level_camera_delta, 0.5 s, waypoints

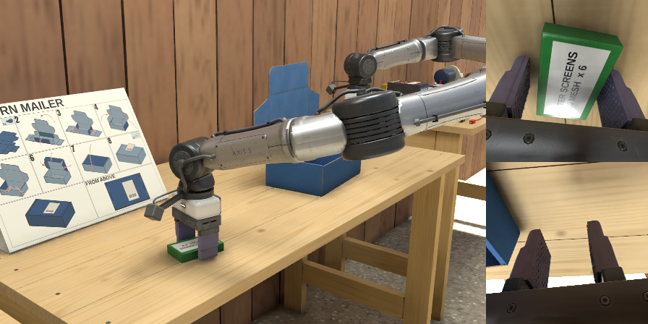R 347 327 1639, 0 100 0, 55 0 83, 40. L -90 435 980, 0 100 0, -59 0 81, 69. Camera 451, 0 26 96, 100 0 0

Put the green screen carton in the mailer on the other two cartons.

L500500500500500500494
